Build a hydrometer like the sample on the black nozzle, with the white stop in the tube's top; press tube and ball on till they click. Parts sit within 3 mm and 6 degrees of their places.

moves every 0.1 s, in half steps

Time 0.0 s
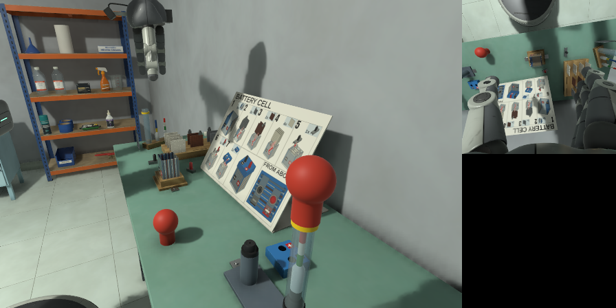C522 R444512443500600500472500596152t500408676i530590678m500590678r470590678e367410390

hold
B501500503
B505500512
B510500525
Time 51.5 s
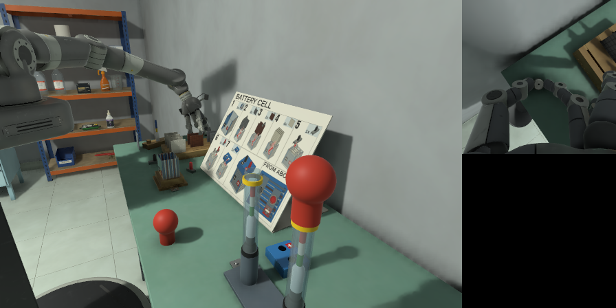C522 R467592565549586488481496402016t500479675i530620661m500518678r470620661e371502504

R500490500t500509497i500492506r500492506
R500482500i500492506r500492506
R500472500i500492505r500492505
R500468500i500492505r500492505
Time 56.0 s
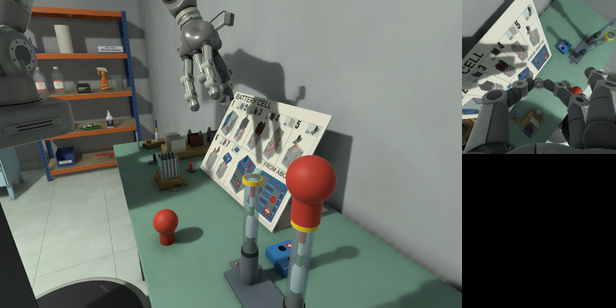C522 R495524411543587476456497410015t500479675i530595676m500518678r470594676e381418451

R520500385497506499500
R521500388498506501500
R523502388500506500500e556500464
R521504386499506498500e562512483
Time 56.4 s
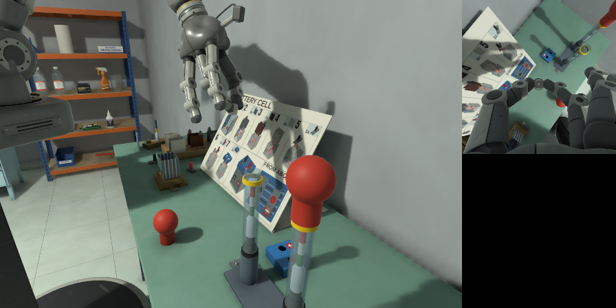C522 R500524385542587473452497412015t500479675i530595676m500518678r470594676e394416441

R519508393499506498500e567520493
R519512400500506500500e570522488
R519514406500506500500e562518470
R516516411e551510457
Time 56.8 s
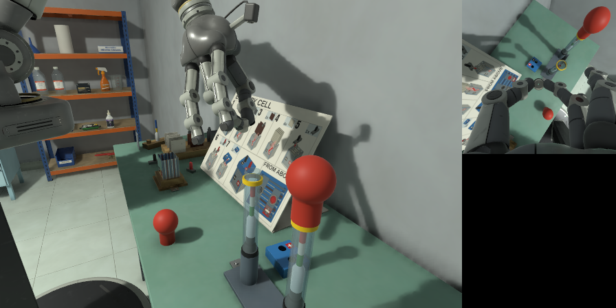C522 R505527362541587472448497415015t500479675i530595676m500518678r470594676e409420436

R511514423499504498500e543508457
R511514436e536508461
R510512451497502499500e528508470
R507510462e522508476
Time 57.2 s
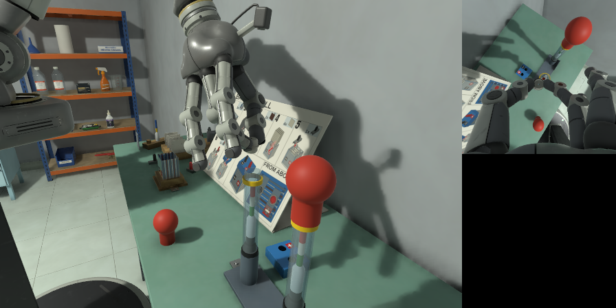C522 R507530347540587470446496416015t500479675i530595676m500518678r470594676e417422428

R505506475500502500500e515506483
R503504482e509504489
Re505502494
hold
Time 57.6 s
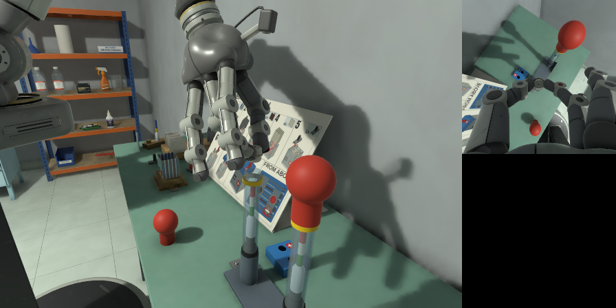C522 R508531343540587470445496416015t500479675i530595676m500518678r470594676e420423425

hold
R500500500
hold
R499508498
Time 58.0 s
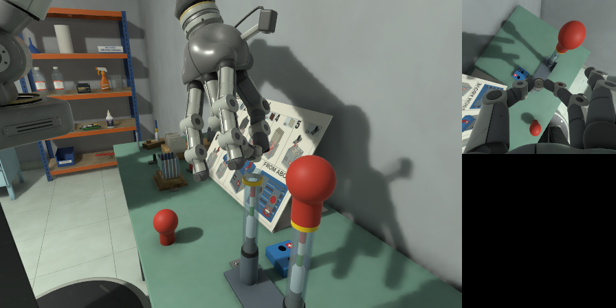C522 R508532343540587470445496416015t500479675i530595676m500518678r470594676e420423425

R497520497
R497528497
R499528498
R500522500
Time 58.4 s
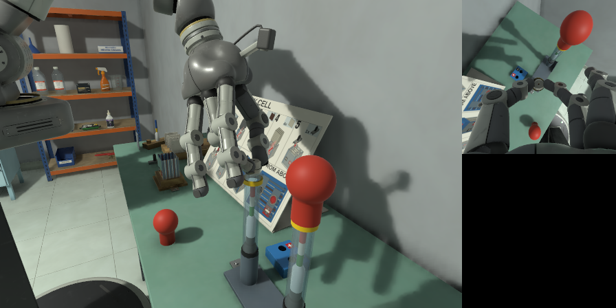C522 R508537342540587470445496416015t500479675i530595676m500518678r470594676e422424423

R498514501
R498506501
hold
hold
R500502500t500505498m500491497
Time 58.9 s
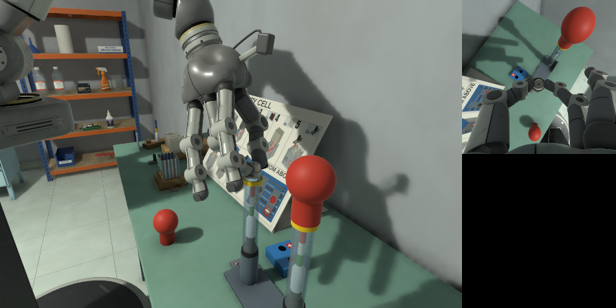C522 R508538342540586470445496416015t500479675i530595676m500518678r470594676e422424423

R500498500t500501500m500498500
R500496500t500499500m500501500
R500494500t500498500m500502500
R500486500t500496500m500503500
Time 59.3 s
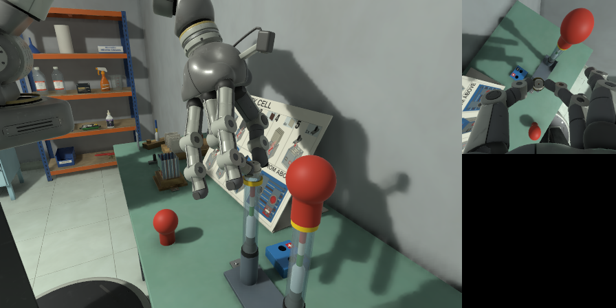C522 R507537342540587470445496416020t500477676i530595676m500520678r470594676e422424423

R500476500t500493500i500505497m500507500r500506498
R500476500t500489500i500516491m500512500r500518491
R500484500i500520488r500520489
Ri500519488m500506500r500518488
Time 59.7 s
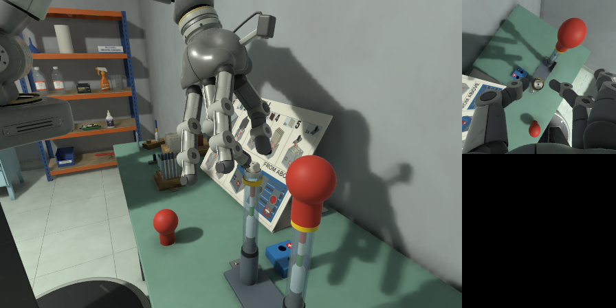C522 R508533342540587470445496416041t500467676i530612666m500531678r470612667e420423424

R500498500i500514490r500513490
Ri500509493r500509493
Rr500506495
R499500503t500496500m500504500
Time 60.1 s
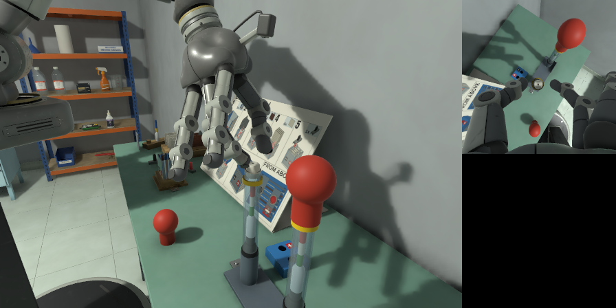C522 R507533342540587470445496416043t500466676i530623658m500533678r470623658e420423424

R490500507501500502500t500488500i500501499m500512500
R477500514504502505500t500488500i500501499r500501499
R462498525507502510500
R448498535509502514500
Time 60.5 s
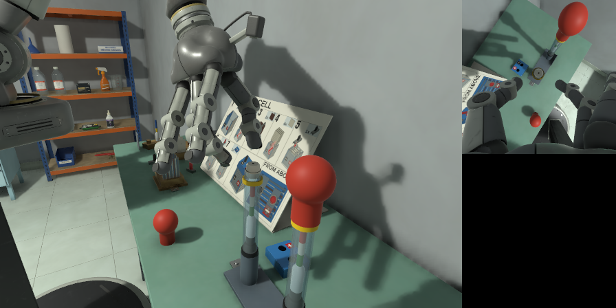C522 R501533346535590473445496417066t500454676i530624657m500544678r470624657e418422426

R436498543511502515500
R425500549514504519500
R421504550515504520500
R423512549515502520500
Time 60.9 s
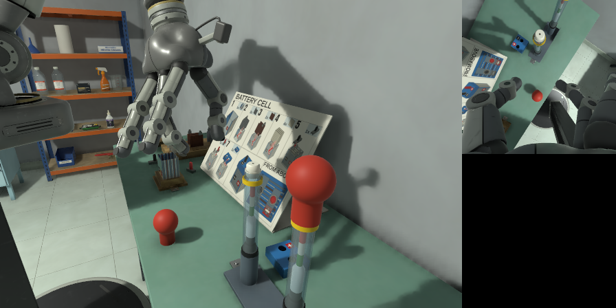C522 R484533357523596481443497418067t500453676i530624657m500544678r470625657e409418431

R432538544512502519500
R444562536509502516500
R457580528508502512500
R467586521507502510500
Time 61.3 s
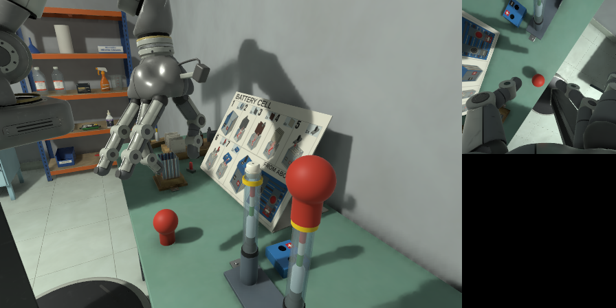C522 R473548365512599488442497418067t500453676i530624657m500544678r470625657e410419432

R472580517507502508500
R476572516506502506500
R478562515504500505500
R481552512503500503500
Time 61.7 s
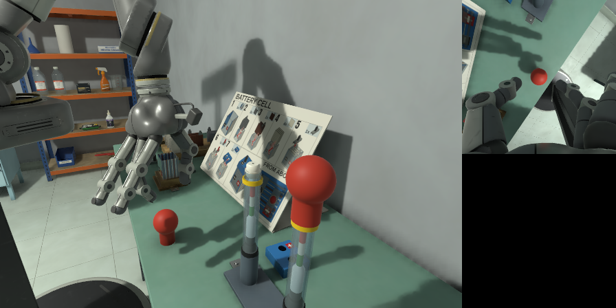C522 R467564369507599492442497419067t500453676i530624657m500544678r470625657e420424431

R486540509
R489532506503500501500
R493522504
R495512504501500502500
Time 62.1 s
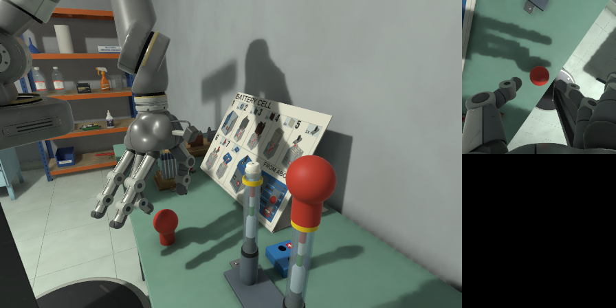C522 R465570370506600493442498419067t500453676i530624657m500544678r470625657e424427429

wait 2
R500500500
hold
R500502500
R500512500
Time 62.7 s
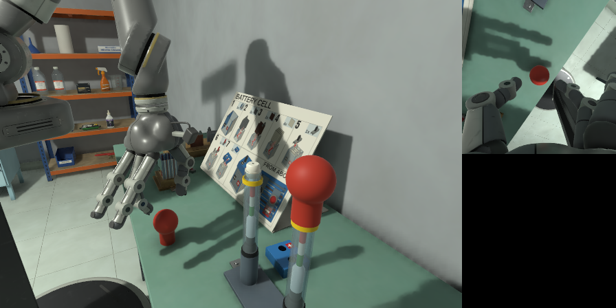C522 R465571370505600493442497419067t500453676i530624657m500544678r470625657e425427429

R500524500
R500536500
R497542499
R497538499
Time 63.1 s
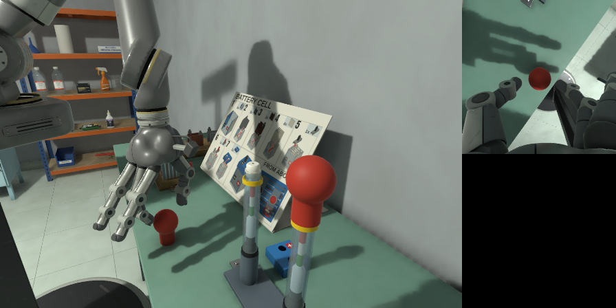C522 R465577370505600493442497419067t500453676i530624657m500544678r470625657e430431427

R499530498
R500520500
R500512500
hold
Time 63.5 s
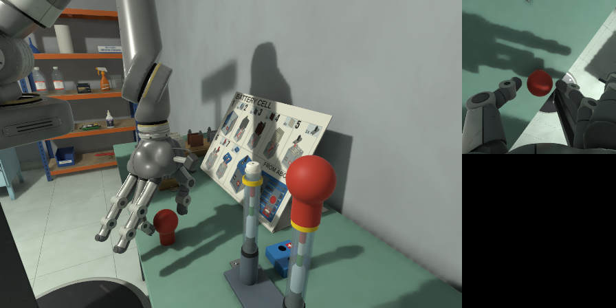C522 R465583370505600493442497419067t500453676i530624657m500544678r470625657e433434425

hold
hold
Rt500505500m500495500
hold
Rt500505500m500495500
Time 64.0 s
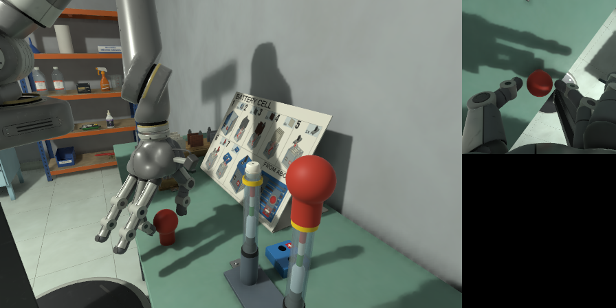C522 R465583370505600493442497419061t500456676i530624657m500541678r470625657e433434425

Rt500505500m500495500
Rt500505500m500495500
Rt500505500m500495500
Rt500505500m500495500
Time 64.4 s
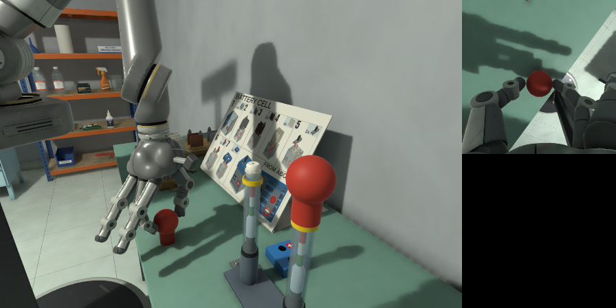C522 R465583370505600493442497419051t500461676i530624657m500536678r470625657e433433425

Rt500505500m500495500
Rt500501500m500499500
Rt500515496i500497503m500475492r500497503
Rt500531489i500493506m500452478r500493506
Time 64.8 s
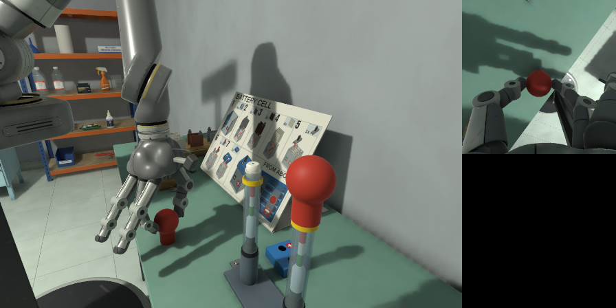C522 R465583370505600493442497419045t500464676i530624657m500532678r470624657e433433425

Rt500543480i500493506m500440463r500493506
R498496501i500492506m500442465r500492506
R498488501t500543480i500492506m500442464r500492506
R500478500t500541481i500492506m500442465r500492506
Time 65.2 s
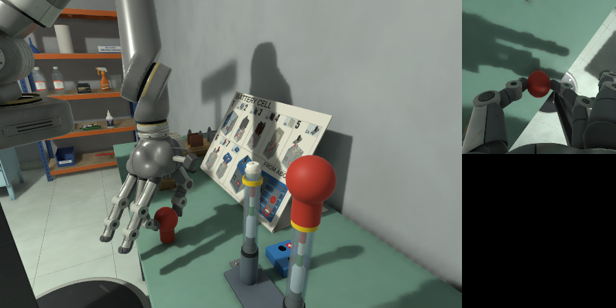C522 R465582370505600493442497419038t500468674i530614665m500529677r470615665e433433425

R500468500i500492505r500492505
R500468500i500492505r500492505
R500472500i500493504r500492505
R500478500i500493504r500492504
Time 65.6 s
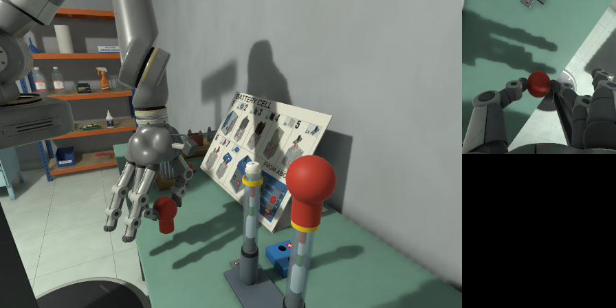C522 R465575370506600493441498419038t500468674i530605672m500529677r470605672e428429427

R500486500
R500492500i500495502r500496502
Rr500495502
Ri500497501
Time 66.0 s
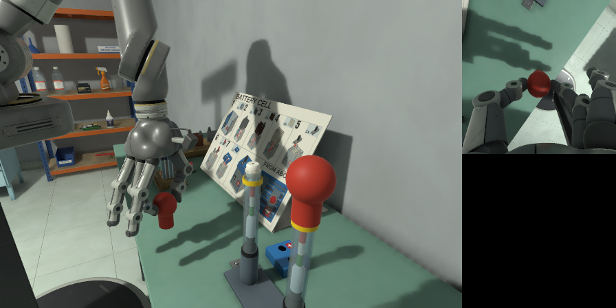C522 R465573370505600493441497419038t500468674i530598675m500529677r470598675e426428428

Ri500497501
hold
R501492497
R503478497
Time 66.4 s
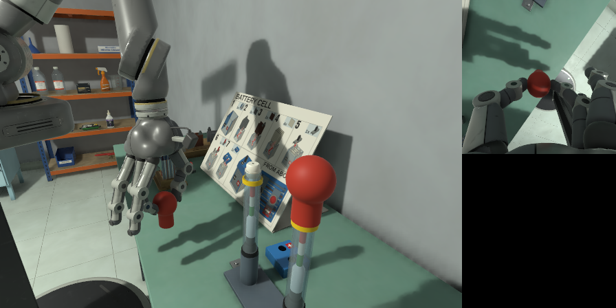C522 R465572370505600493442497419038t500468674i530595676m500529677r470595676e426428428

R507458496499500498500
R512438492
R515420489497500499500
R519406488497498499500
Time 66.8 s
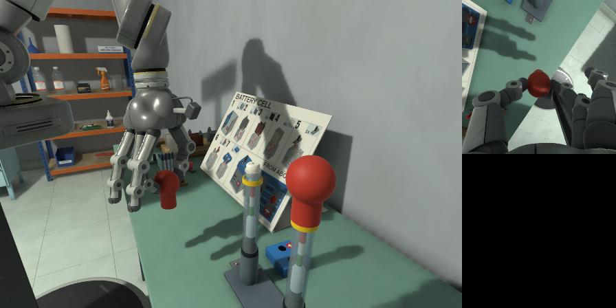C522 R468557368507599492442498419038t500468674i530595676m500529677r470595676e418423430

R522398489499498498500
R521396487499500498500
R521398487497500499500
R521398487497498499500
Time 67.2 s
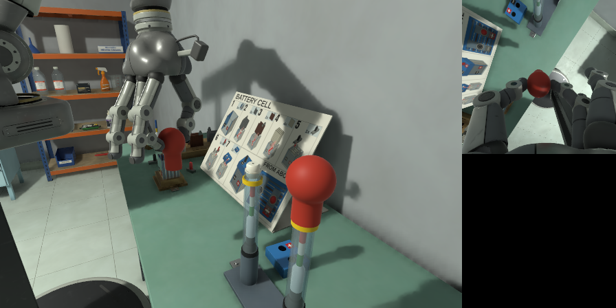C522 R472534365509599491442498418038t500468674i530595676m500529677r470595676e405417431

R524398484497498497500
R529400480
R544418474496498495500
R567448460493496492500
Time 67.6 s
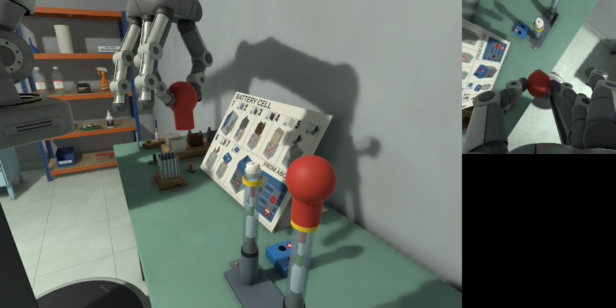C522 R479515361513599489443498418038t500468674i530595676m500529677r470595676e400414429

R581480451493496490500
R581504451493498490500
R570516457494498489500
R558524465495496491500
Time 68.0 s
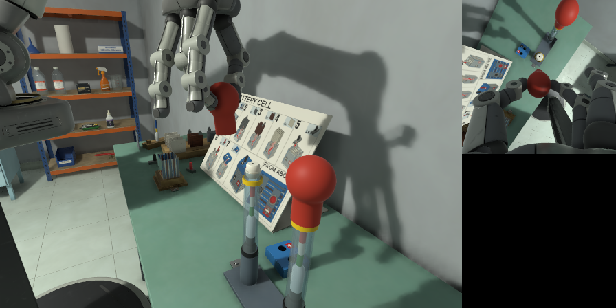C522 R497515350520597484445497417038t500468674i530595676m500529677r470595676e414420427

R547524470495496491500
R537522478496498493500
R526516483496500495500
R516510491
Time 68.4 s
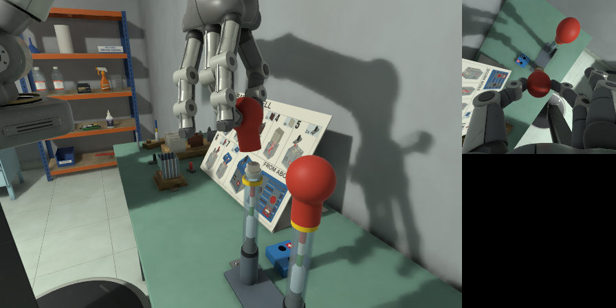C522 R505519345523596482446497416038t500468674i530595676m500529677r470595676e422424424

R509506495499500496500
hold
hold
hold
